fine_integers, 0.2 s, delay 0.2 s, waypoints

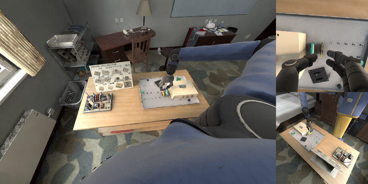R 546 -543 920, 0 0 -100, 32 95 0, 28, tips 0 -26 177, 15 24 178, -15 24 178. Base. Head -26 53. Camera 121 -42 1650, 54 -26 -80, -43 -90 0
54567,-54340,91962,-5144,-30953,67,2755,0,-2582,17663,1517,2420,17777,-1517,2427,17809,0,0,0,-4456,9200

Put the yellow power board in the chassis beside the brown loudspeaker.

54659,-54307,91583,-5075,-30989,126,2673,0,-2608,17671,1517,2345,17766,-1517,2438,17804,-2,-2,-2,-4414,9193
